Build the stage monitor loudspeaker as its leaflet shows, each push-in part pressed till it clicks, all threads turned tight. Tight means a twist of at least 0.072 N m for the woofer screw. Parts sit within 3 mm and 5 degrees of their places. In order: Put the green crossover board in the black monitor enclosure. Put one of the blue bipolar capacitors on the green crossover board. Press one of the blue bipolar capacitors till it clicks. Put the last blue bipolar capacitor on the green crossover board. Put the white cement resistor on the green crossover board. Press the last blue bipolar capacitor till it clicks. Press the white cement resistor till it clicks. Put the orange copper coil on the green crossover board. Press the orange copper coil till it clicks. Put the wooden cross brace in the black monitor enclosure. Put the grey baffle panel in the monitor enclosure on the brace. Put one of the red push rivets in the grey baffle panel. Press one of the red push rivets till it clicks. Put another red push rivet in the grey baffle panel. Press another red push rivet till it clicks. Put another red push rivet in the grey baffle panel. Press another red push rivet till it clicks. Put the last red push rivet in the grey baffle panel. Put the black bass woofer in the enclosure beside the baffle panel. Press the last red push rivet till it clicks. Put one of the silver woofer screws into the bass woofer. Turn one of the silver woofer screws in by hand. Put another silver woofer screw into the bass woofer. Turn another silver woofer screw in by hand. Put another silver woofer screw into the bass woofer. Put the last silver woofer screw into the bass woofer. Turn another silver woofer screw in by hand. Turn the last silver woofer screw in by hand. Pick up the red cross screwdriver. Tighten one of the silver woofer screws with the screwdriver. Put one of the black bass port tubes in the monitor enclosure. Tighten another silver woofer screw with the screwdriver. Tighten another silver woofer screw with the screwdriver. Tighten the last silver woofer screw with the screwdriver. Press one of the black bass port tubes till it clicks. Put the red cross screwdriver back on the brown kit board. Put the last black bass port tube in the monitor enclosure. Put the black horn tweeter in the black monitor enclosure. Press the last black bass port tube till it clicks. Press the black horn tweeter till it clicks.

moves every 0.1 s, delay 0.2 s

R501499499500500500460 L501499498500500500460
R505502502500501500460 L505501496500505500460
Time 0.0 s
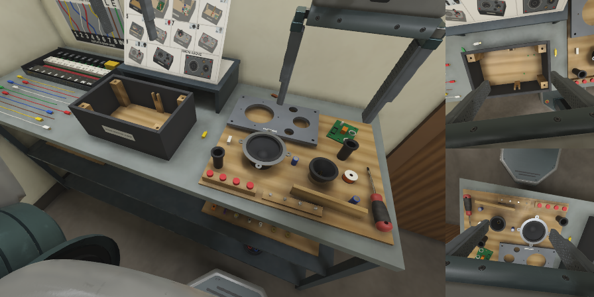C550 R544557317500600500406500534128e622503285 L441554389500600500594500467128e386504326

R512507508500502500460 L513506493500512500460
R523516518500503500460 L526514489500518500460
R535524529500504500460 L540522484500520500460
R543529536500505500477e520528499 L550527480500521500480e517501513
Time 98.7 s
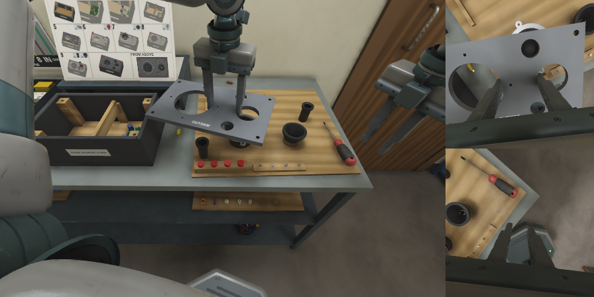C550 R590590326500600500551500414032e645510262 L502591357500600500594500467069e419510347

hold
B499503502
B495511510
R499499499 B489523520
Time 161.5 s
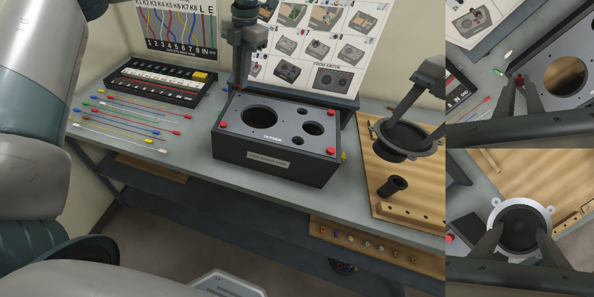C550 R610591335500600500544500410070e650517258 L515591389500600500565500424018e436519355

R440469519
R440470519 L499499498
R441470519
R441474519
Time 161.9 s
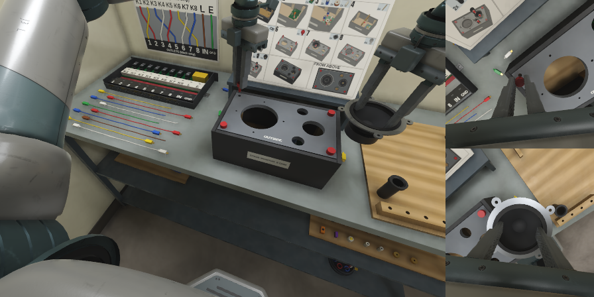C550 R589581342500600499543499410070e638508271 L515591389500600500565499424018e436519354

R445480518
R460496512e471495523
R480511506e486502514
R494514500e497506506
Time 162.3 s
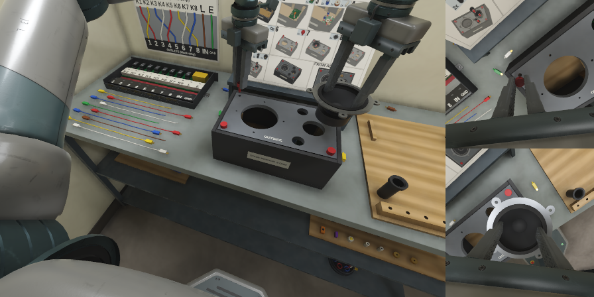C550 R572574348500600499543499410070e624502282 L515591389500600500565499424018e436519354

hold
R501500498
hold
hold
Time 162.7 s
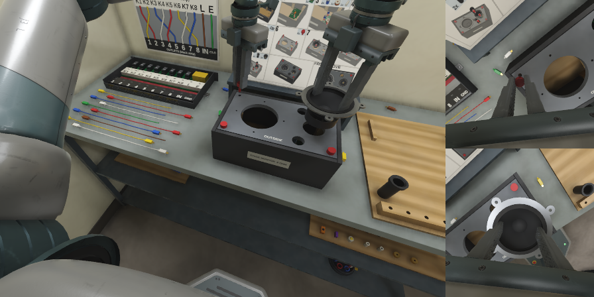C550 R566577350500600499543499410070e621502285 L515590389500600500565499424018e436519354

hold
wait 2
L501499498
hold
hold
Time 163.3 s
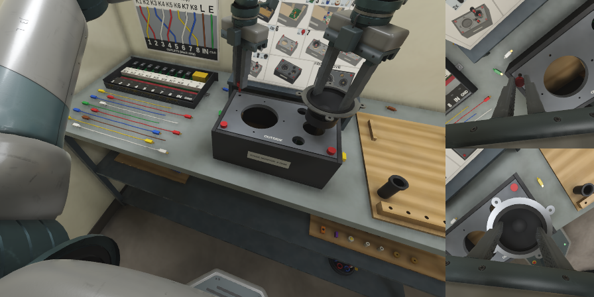C550 R566577350500600500543499410070e621502285 L515590389500600500565499424018e436519354

L500498499
hold
hold
L500504499
L500509499
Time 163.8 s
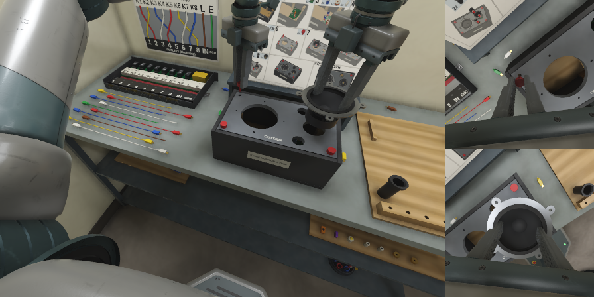C550 R566577350500600500543499410070e621502285 L515590389500600500565499424018e436519354

L499511499
L499509499
L500506499
L500506499
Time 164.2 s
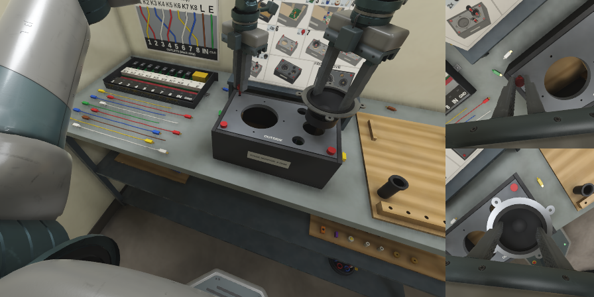C550 R566577350500600500543499410070e621503285 L515593389500600499565499424018e436520355

hold
hold
hold
hold
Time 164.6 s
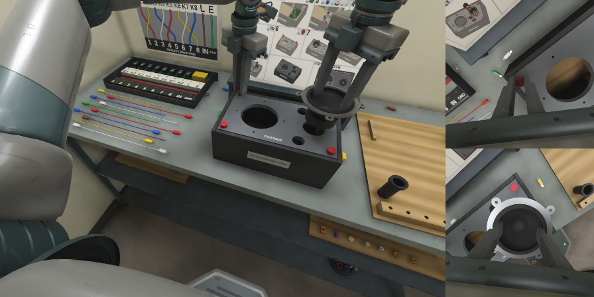C550 R566577350500600500543499410070e621502285 L515596389500600500565499424018e436522355

L500503498
L500507498
L500510499
L500509499
L500506499
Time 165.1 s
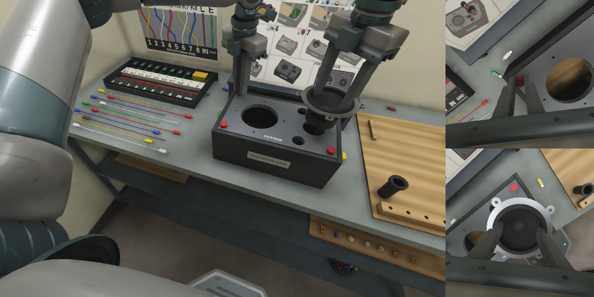C550 R566577350500600500543499410070e621502285 L515597389500600500565499424018e436522355

L500502499500500500510
L500500499501500500509
hold
hold
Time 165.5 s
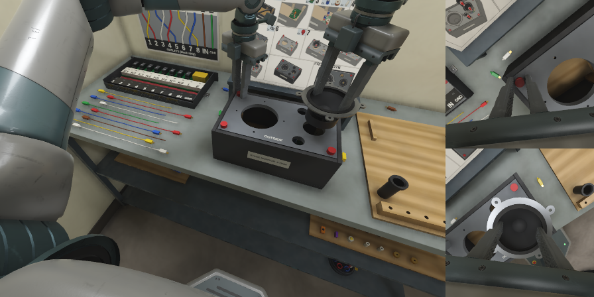C550 R566577350500600500543500410070e621503285 L515599389500600499565499424028e436524356

L499498499500500500500
L500495499
L500491499
L500488499
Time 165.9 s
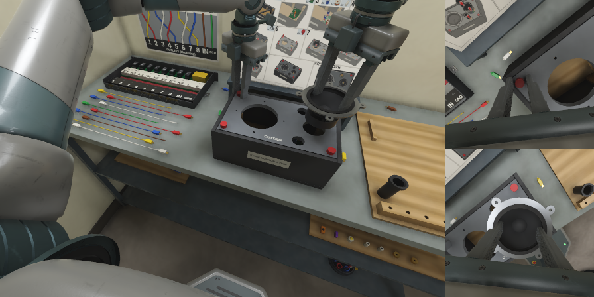C550 R566577350500600500543499410070e621503285 L515599389500600500565500424027e436524356

L500488499
L500491498
L500495498
hold
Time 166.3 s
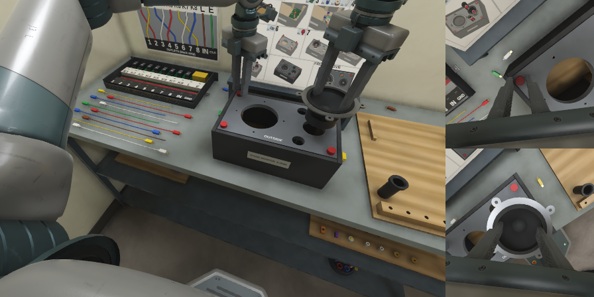C550 R566577350500600500543499410070e621502285 L515597389500600500565500424027e436522355

hold
L499499499500500500479
hold
hold
hold
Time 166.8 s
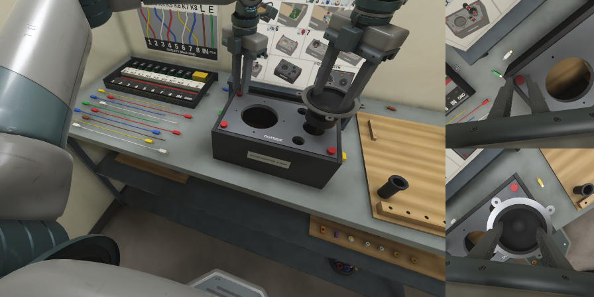C550 R566577350500600500543499410070e621502285 L515596389500600500565500424022e436522355

L500501499
L500504499
L500507499e504502501
L500508498
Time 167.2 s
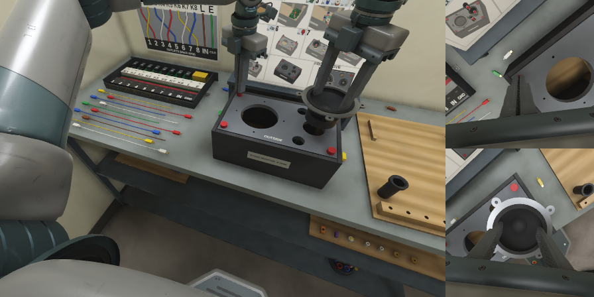C550 R566577350500600500543499410070e621502285 L515596389500600500565500424003e436522355

L500509498
L500512498
L500514498
L500517498
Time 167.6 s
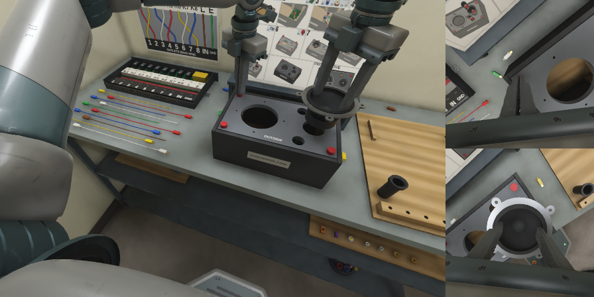C550 R566577350500600500543500410070e621503286 L515597389500600500565500424003e437522356

L500518498
hold
hold
hold
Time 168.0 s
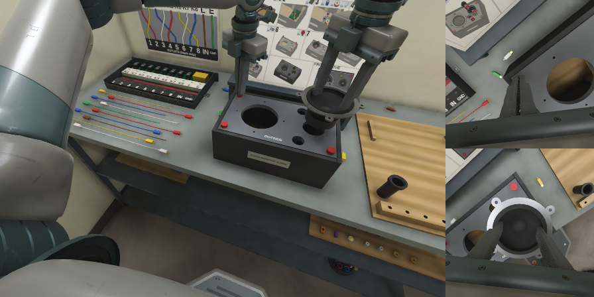C550 R567577351500600500543500410071e621503287 L515597390500600501565500424003e437523357

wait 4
L500510498
R499498501 L499501498499499500500
R491497504 L498483499499492500500
R479496507 L495465502500484500500
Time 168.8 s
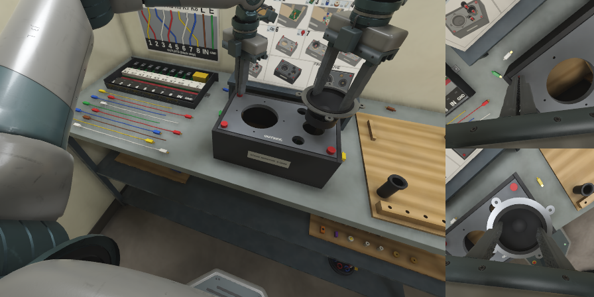C550 R567577351500600500543500410072e621503286 L515597390500600500565500424003e437523357

R461494511 L485457510500478499500e494479493
R446494515 L472464518500476499517
R437495520 L461485526500476500500
R435497523 L456502532500476500500
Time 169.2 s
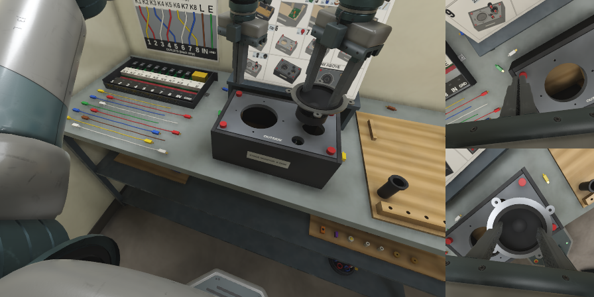C550 R558577353500600499543499410072e616502289 L512587391500600500578500438003e435518354

R438500523 L455514534500476500500e481511501
R444505519 L458515532500476500500
R461513512 L466511524501477501500
R480519504 L476507516501478501500
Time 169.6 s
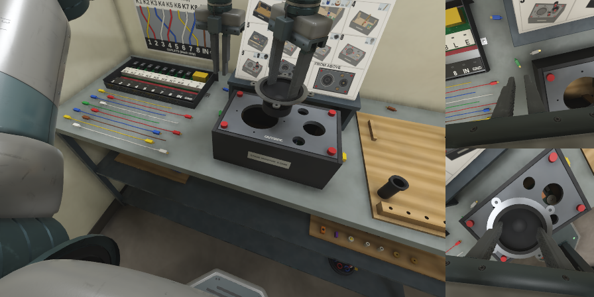C550 R536577361501600499543499410072e598502299 L497588402501600499593499464020e428518353

R496516500 L488503508501485501500
hold
hold
hold
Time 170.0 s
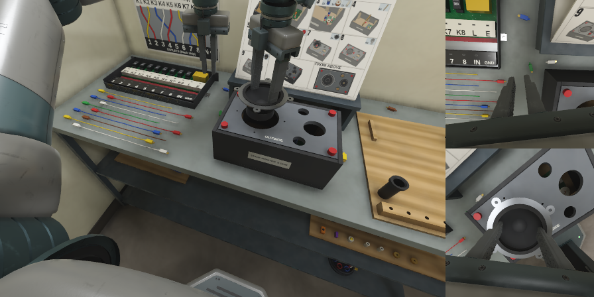C550 R528583363500600499543499410072e589506305 L489591408500600500599500486020e424520353

hold
hold
hold
L502499498
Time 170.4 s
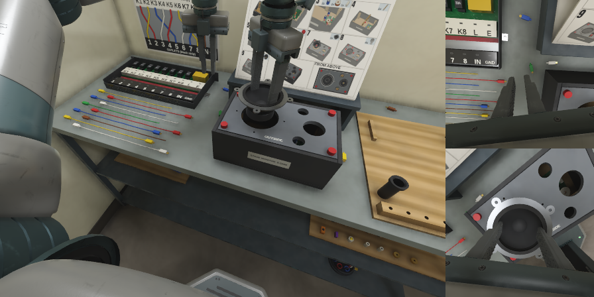C550 R528583364500600500543499410072e590506305 L489591409500600500599500487020e424520353

hold
hold
hold
hold
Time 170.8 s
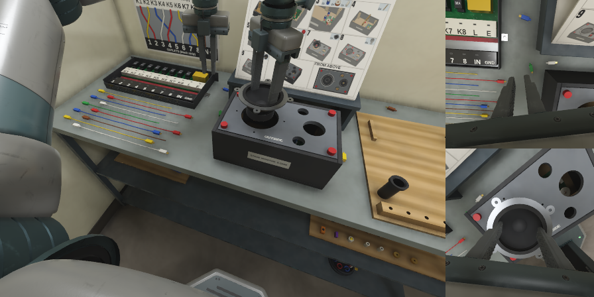C550 R528583364500600499543499410073e590506305 L489591409500600500599500487020e424520353

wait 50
R502506498
R503516497500501501500
R503529497
R502535497
R500534498
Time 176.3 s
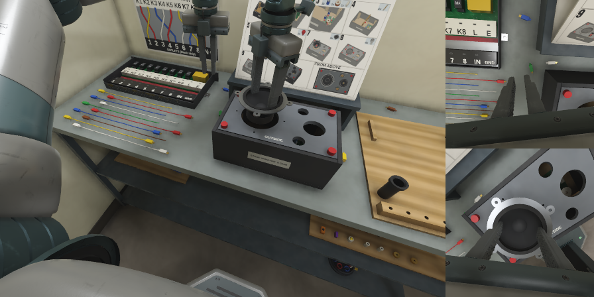C550 R529587363500600499543500410073e590507305 L489591409500600500599500487020e424520353

R500528498 L500498498
R500515498
R500505498
hold
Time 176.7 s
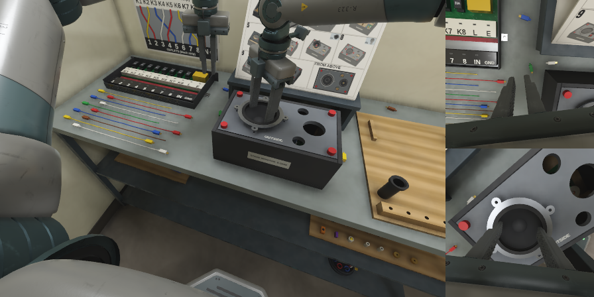C550 R529599363499600499543500410073e592513307 L489591408500600500599500487020e424520353

hold
R501500498
R501502498
R501504498
R501503499
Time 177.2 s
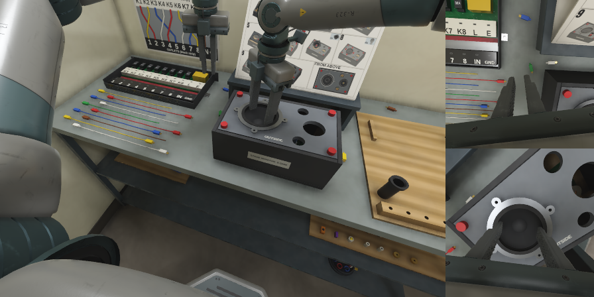C550 R529601363499600499543500410073e592514308 L489591408500600500599500487020e424520353

R501503499
hold
hold
R501503499500500500490
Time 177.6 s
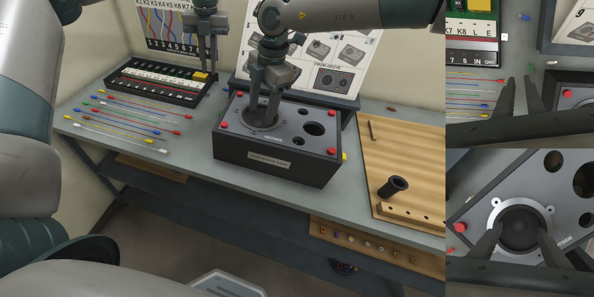C550 R529601363500600500543500410073e592515308 L489591409500600500599500487020e424520353

R501503498500500500490
R501503498500500500496
hold
hold
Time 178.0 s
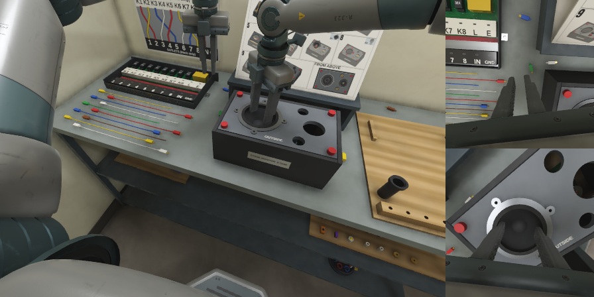C550 R529602363500600499543500410063e592515309 L489591409500600500599500487020e424521353

R500499498
hold
hold
hold
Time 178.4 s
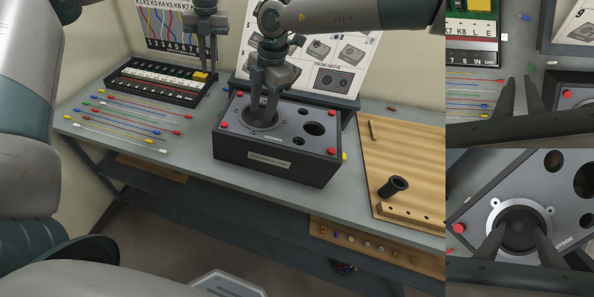C550 R529602363500600500543500410060e592515308 L489591409500600500599500487020e424520353

hold
R502499498
hold
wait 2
R501489498 L501499499500491500500
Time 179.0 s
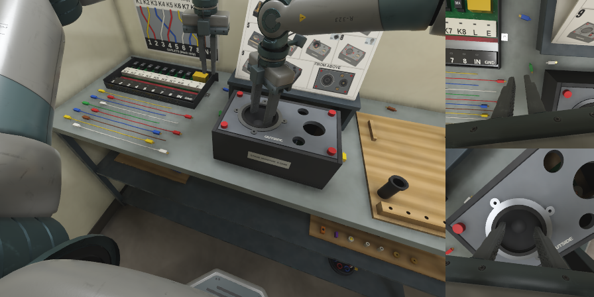C550 R529602363500600500543500410060e592515308 L489591409500600500599500487020e424520353

R502477498500498500500 L501499499500482500500
R507460496500491500500 L501499498500468500500e505497500
R514451491500484500500 L500498498500458500500
R529460482500479500500 L500498498500450500500e506493499
R543477473500477500460 L500498498500451500500
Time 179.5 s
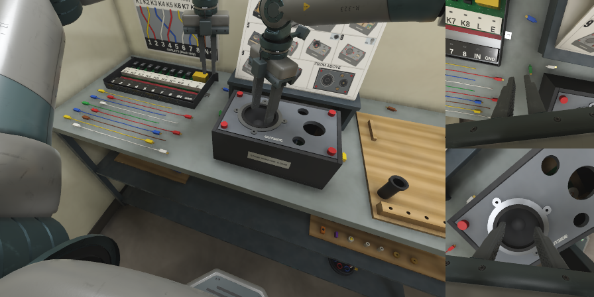C550 R530596363500600499545500411060e593512307 L489591409500600500600500505020e425520353

R554497467500476500500e553500473 L501499498500465500500
R557507465500476500500 L502499499
R557511465500476500500
R556513465499477500500
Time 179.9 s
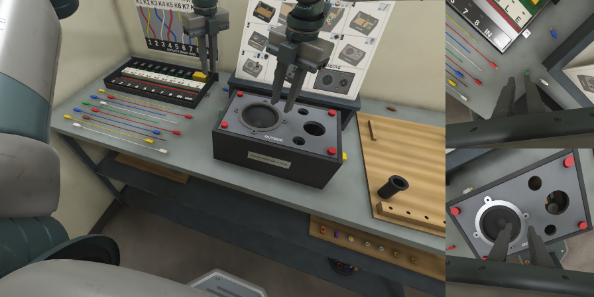C550 R543586355500600500568500426020e606508299 L489591408500600500582500558020e425517352

R557513465499477500500
R557513465500477500500
R557513465500476500500e547517460
R557512465500476500500
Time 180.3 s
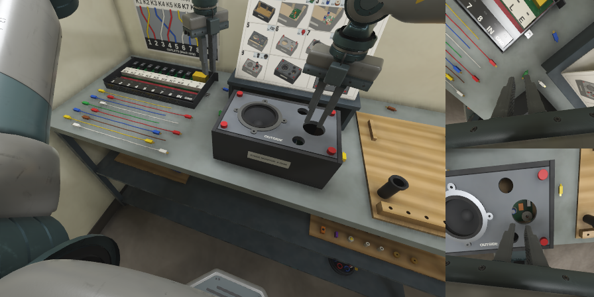C550 R563591344500600500586500449020e626512287 L489591409500600500579500561020e425517352

R557512465499476499500
R557513465499477499500
R556513465500477499500
R556513465500477500500e533520449
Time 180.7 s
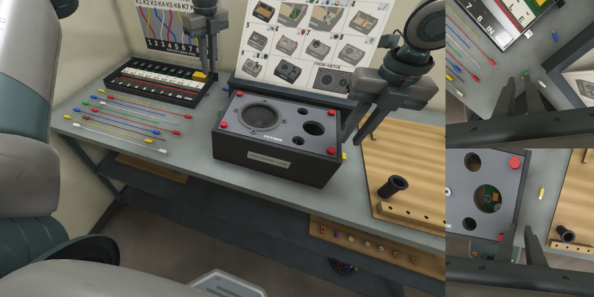C550 R583595332499600500597501476020e643518271 L489591409500600500579500561020e425517352

R556513465500476500500
R556512465499476500500
R556512466500476499500
R556513465500477499500
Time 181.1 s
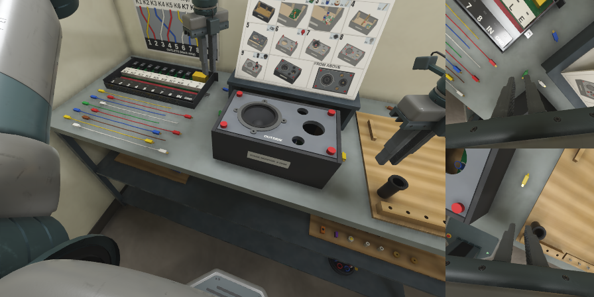C550 R601600322499600500600501501020e656525253 L489591409500600500579500561020e425517352

R556513466500477499500e516520447
R556512465499476499500e512519450
R556512466499476499500e509518451
R555512466500476500500e506520453
